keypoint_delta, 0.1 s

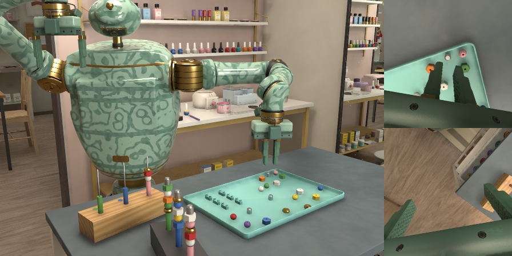R -355 56 1013, 0 100 0, 100 0 -9, 110. L 230 352 1050, 0 100 1, 100 0 5, 18. Base. Camera 410, 0 23 97, 100 1 0

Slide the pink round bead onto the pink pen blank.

R500500500 L518509511501499507501500499 B500500500
